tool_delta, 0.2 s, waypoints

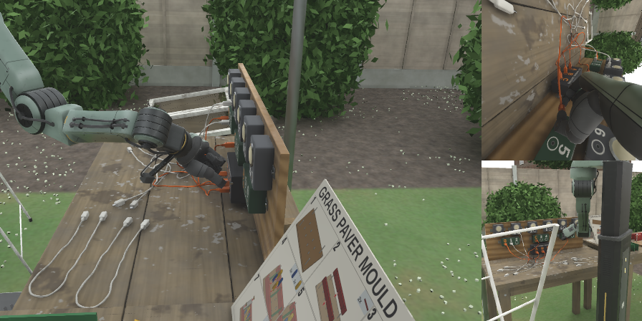R -24 479 1003, 79 62 0, -15 19 97, 1, tips 21 42 128, 25 70 131, 8 54 75, -13 52 67. Base. Camera 613, 1 38 92, 100 -3 0

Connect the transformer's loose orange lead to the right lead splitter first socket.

R497500502500500500499t505522487i504478485m500500500r500500500 B500500500
